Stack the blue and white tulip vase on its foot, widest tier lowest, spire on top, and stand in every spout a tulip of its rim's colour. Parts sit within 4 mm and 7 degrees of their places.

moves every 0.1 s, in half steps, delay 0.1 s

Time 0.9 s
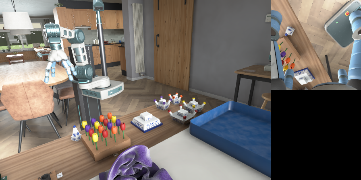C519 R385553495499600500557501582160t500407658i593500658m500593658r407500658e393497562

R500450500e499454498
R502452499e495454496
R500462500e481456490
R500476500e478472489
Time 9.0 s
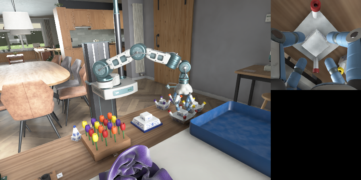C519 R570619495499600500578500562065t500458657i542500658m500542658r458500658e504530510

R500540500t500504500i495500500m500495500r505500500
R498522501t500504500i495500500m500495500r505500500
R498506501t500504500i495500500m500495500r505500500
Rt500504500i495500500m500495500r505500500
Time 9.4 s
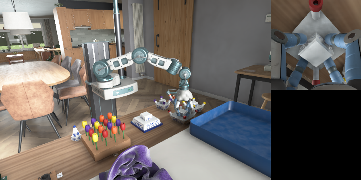C519 R570626495500600500579500562053t500464657i536500658m500536658r464500658e505532509

Rt500504500i495500500m500495500r505500500
Rt500504500i495500500m500499500r500500499
Rt500501500i498500499m500497499r502500499
Rt500505498i489500496m500488496r512500496
Rt500511495i481500492m500479492r521500492
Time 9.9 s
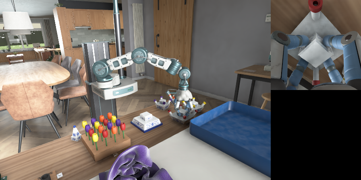C519 R570626495500600500579500562045t500468657i532500658m500533658r467500657e505532509

R500486500t500514494i476500489m500475489r525500489
R499462498r524500490
R485436497i477500490
R461418495
R435422493500502500500
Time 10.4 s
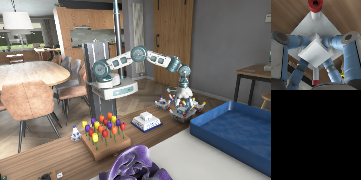C519 R568618495500600500579500562044t500469656i531500657m500532658r468500657e500525510

R417436492
R405452491501504502500e412450508
R401458491e413456510
R398464490501504502500
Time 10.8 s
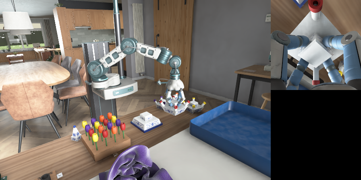C519 R551605493500600500580500560044t500469656i531500657m500532658r468500657e483514512

R396470491
R395476490500502500500
R395480490501504502500
R397490489501504502500
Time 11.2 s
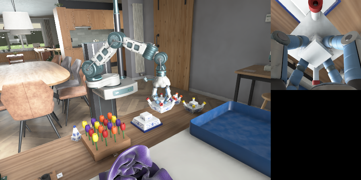C519 R532601491501600500581500559044t500469656i531500657m500532658r468500657e469507514

R400500490501504502500
R419514493e449490515
R452528496
R481530499
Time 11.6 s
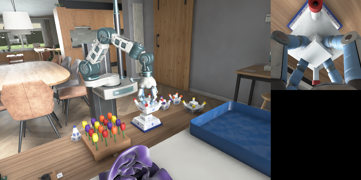C519 R511602489500600500582500557044t500469656i531500657m500532658r468500657e454502518

hold
hold
R500496500
hold
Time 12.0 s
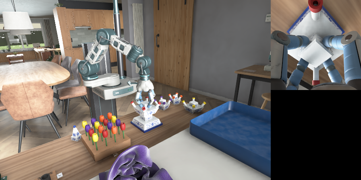C519 R510605489500600500582500557044t500469656i531500657m500532658r468500657e455502517

hold
hold
R500504500499502498500
R502512499501502497500
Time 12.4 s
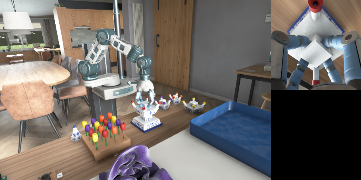C519 R510605489500600500583500556044t500469656i531500657m500532658r468500657e455503517

R500516500
R502516499
R500516500
R500512500
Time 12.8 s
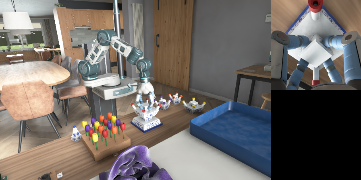C519 R510609489501600500583499556044t500469656i531500657m500532658r468500657e456504516

hold
R500500500
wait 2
R500502500t500506498i488501496m500487496r512501496
Rt500499500i499500500m500499500r500500499
Rt500498500i502500500m500502500r498500500
Rt500496500i504500500m500504500r496500500
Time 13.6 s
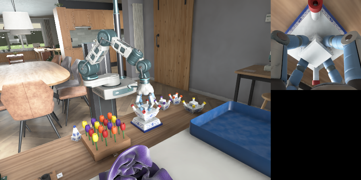C519 R510610489501600500583499556047t500467657i533500658m500533658r466500657e457504516

Rt500491500i510500499m500510499r491500500
R500500500t500491500i510500499
Rt500495501i506500500m500506500
Rm500502500r498500500
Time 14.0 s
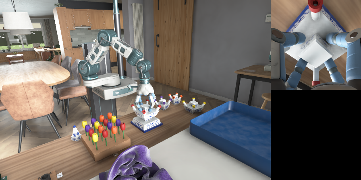C519 R510610489501600500583499556065t500458657i542500657m500542657r458500657e457504516

hold
R500498500
R500486500
R500466500
R514452509t500502500i498500500m500497500r502500500
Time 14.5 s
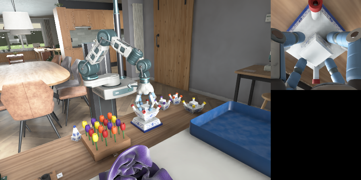C519 R510607489501600500583499556065t500458658i542500657m500543657r458500657e456503517

R538450521499502503500t500507498i490500498m500490498r510500498
R566462535t500503499i497500499m500496499r503500499
R584482544501504502500t500508498i489500497m500489497r511500497
R591498549500504500500t500498501i502500501m500502501r498500501e561526504
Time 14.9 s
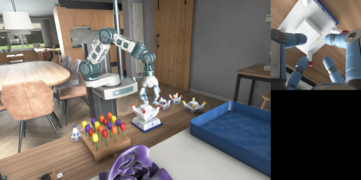C519 R522599495500600500584500555052t500464656i536500656m500535656r464500656e461502518

R597504551500504500500e566532506
R596506554500504500500
R597506551499504498500m500503501
R596508549499504498500
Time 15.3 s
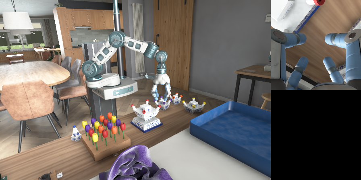C519 R542601506499600500585501552058t500461657i538500657m500538657r462500657e476509519

R595508552499504498500
R595510552502504499500e574540508
R595512552502504499500
R594512550499504498500
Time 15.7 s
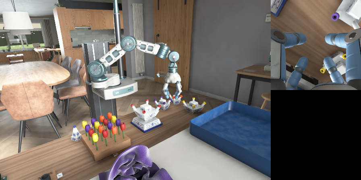C519 R561603516499600500587500549059t500461657i538500657m500539658r462500657e493517520

R595512552499504498500
R594514550499504498500
R593516548499504498500
R582514545499504498500
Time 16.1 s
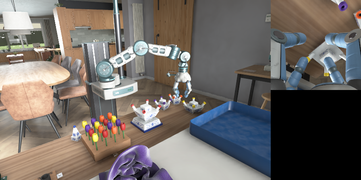C519 R581605527499600500588501547059t500461657i538500657m500539658r462500657e511524525

R564512536e554532521
R538508521e532528513
R515502508e514510506
Re503502501
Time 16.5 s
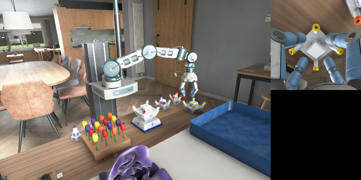C519 R590607532500600500589501546059t500461657i538500657m500539658r462500657e520529528

hold
hold
R515510494502500499500
R533520489
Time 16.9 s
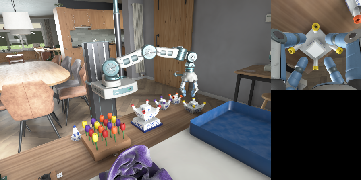C519 R591607532500600500589500546059t500461657i539500657m500539658r462500657e520530527

R545536483500502500500
R545548483
R530558489
R515562494t500505500i496500500m500495500r504500500
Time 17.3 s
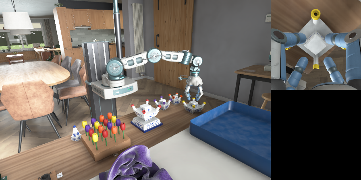C519 R600617528500600500589500545059t500461657i538500657m500539658r462500657e529537527

R504554498
R500544500t500505500i496500500m500495500r504500500
R497524499t500505500i496500500m500495500r504500500
R497508499t500505500i496500500m500495500r504500500
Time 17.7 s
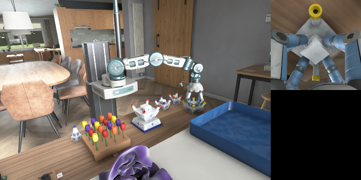C519 R600626528500600500589500545047t500467657i534500657m500533658r466500657e530541527

Rt500505500i496500500m500495500r504500500
Rt500505500i496500500m500495500r504500500
Rt500499500i501500500m500500499r504500500
Ri501500500m500500499r504500500
Rt500504499i495500499m500494498r503500499
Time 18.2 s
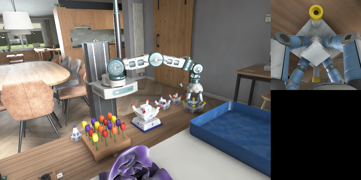C519 R600626528500600500589500545043t500469658i532500658m500531658r471500658e530541527

R500486500t500511496i486500495m500485495r511500495
R500462500t500516494i478500491m500477491r520500491
R487434493t500517493i477500490m500475489r522500490e478470493
R462416484502498499500t500516493
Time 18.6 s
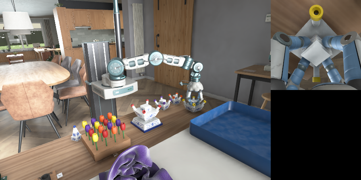C519 R600621528500600500589500545038t500472657i530500657m500529657r472500657e530540527

R438414472r521500490
R421422465500496500500
R412436462
R407442461501496502500
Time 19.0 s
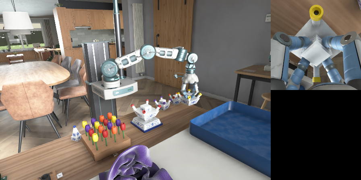C519 R585604521501600500588499547038t500472657i530500657m500529657r473500657e513525522

R405446457501496502500e413450480
R403448458501494502500e408456483
R403452458
R401458457501496502500
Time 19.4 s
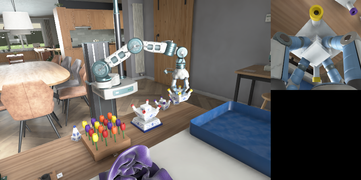C519 R565594513501600500587499550038t500472657i530500657m500529657r473500657e494515519

R400464456499496503500
R397466455499494503500
R397470455
R397476455501496502500
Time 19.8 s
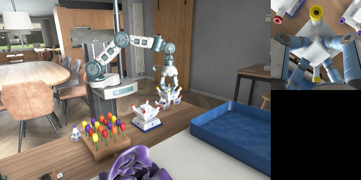C519 R544587504501600500585500553038t500472657i530500657m500529657r473500657e475506518

R397480455501496502500e416474503
R397484455500496500500
R395490456500496500500
R397496455501496502500
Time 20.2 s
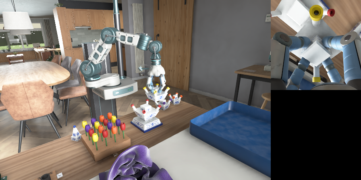C519 R523585494501600500583499555038t500472657i530500657m500529657r473500657e457500519

R417512462499496503500m499475488
R449530477
R477532492
R494518497
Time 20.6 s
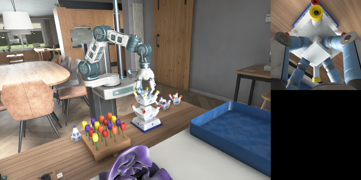C519 R511589489500600500582500557038t500472657i530500657m500529657r473500657e450498520

hold
hold
hold
hold
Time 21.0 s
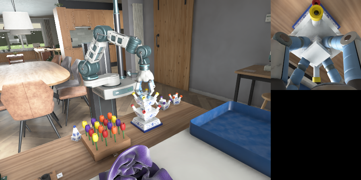C519 R510590489500600500582500557038t500472657i530500657m500529657r473500657e451498520

Ri477501490m499475488r520501491
R500502500502500499500i477501490m499475488r520501491
R500510500i477501490m499475488r520501491
R500516500503502501500i477501490m499475488r520501491
R502516499i477501490m498475488r520501491
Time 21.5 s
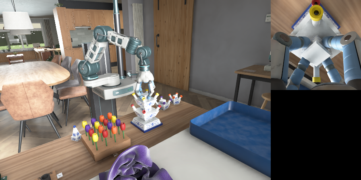C519 R510592489500600501583499556038t500472657i530500657m500529657r473500657e451499519

R502516499502500499500i477501490m498475488r520501491
R500514500i477501490m498475488r520501491
R498510501i477501490m498475488r520501491
Ri477501490m498475488r520501491
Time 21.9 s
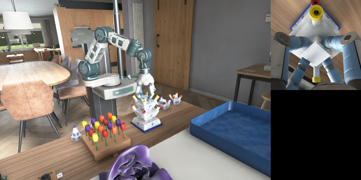C519 R510596489500600502583499556038t500472657i530500657m500529657r473500657e452500518

Ri477501490m498475488r520501491
Rt500515494i477501490m498475488r520501491
Ri477501490m498475488r520501491
R500502500t500512496i483501493m498481492r515501494
Rt500504499i494500498m499493498r505500498
R500500500t500499500i501500500m500501500r499500500
Rt500497500i503500500m500503500r497500500
Rt500495500i505500500m500505500r495500500
Rt500490499i509500499m500510499r490500500
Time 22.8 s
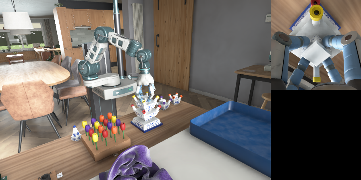C519 R511595489500600502583499556043t500469658i533500658m500531658r470500657e452500518

Rt500493500i506500500m500507500
Rr495500500
Rm500501500
hold
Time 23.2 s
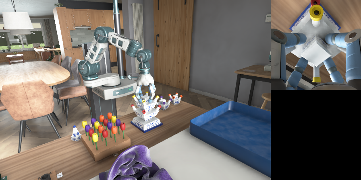C519 R510596489500600502583499556059t500461657i539500657m500539658r461500657e452500518

R500494500
R500474500498500501500
R502454504t500503500i496500500m500497500r503500500
R519442524498496501500t500504499i494500499m500494499r505500499e493490517
R540442547498494501500t500503500i497500500m500497500r503500500
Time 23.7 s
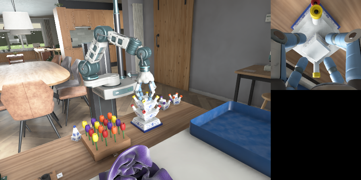C519 R511589489500600501583499556056t500463657i537500657m500538657r463500657e451498520

R558460571498492501500t500505499i492500498m500492498r507500498
R563480585500492500500t500499500i500500501m500500501r499500500
R560500593500490500500t500499501i502500501m500502501r498500501
R556514597500490500500t500498501
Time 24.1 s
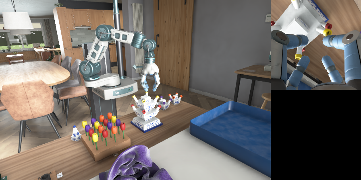C519 R522582504500600500579500561048t500465657i533500657m500533657r466500656e456497524

R548530597500490500500i502500500m500502500r499500501
R541542596502490499500e544502515
R531554592502490499500e546500514
R526562588502492499500e545504517
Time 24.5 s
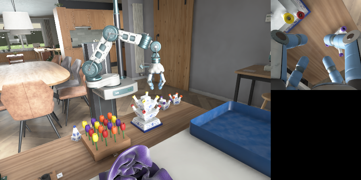C519 R532589524500600500575500566052t500464658i535500658m500536658r464500657e466498528

R520568585500492500500e551508520
R515568580500492500500
R511560564
R505544547502496499500
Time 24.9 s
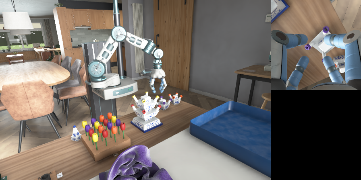C519 R536603541499600499571501570052t500464658i536500657m500536657r465500657e476501532

R501522524
hold
R500500500
hold
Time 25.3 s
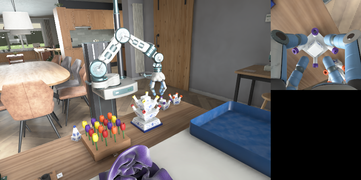C519 R536607546500600500570500571052t500464658i536500657m500536657r465500657e477502534

hold
R517508498
R535518498
R546534498499500498500
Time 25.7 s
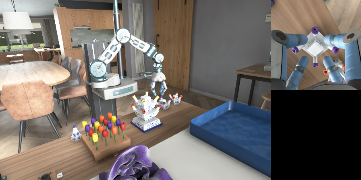C519 R539609546500600500570500571052t500464658i536500657m500536657r465500657e481504533

R545548499
R530558500
R513562500t500506500i495500500m500495500r505500500
R504554498
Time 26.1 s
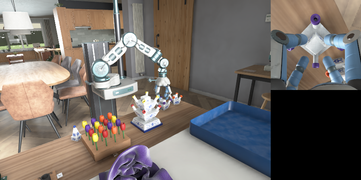C519 R546619546500600500570500571052t500464658i535500657m500535657r465500658e488509534

R500542500t500506500i495500500m500495500r505500500
R500522500t500506500i495500500m500495500r505500500
R498508501t500506500i495500500m500495500r505500500
Rt500506500i495500500m500495500r505500500
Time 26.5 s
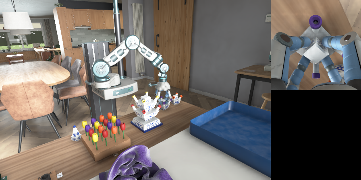C519 R546626545500600500570500571035t500474658i528500657m500528657r472500658e492513535

Rt500500499i495500500m500495500r505500500
Ri495500500m500499500r501500500
Rt500508497i492500497m500492497r508500497
Rt500514495i485500492m500484492r516500492
Rt500518493i478500488m500477488r524500488
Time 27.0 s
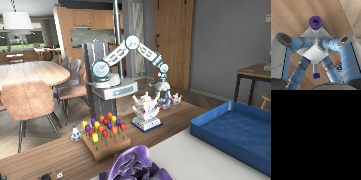C519 R546626546501600500570500571032t500474657i525500658m500526658r474500658e492513535

R500496500t500516493
R500476500r522500489
R500450496
R498424483
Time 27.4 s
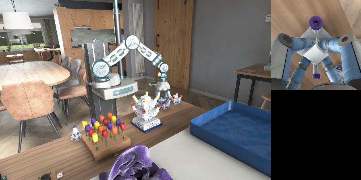C519 R546623546501600500570500571030t500476657i524500657m500525657r475500657e490511534

R493408470500502500500
R491404453500504500500
R487410441501506502500
R483416432501506502500
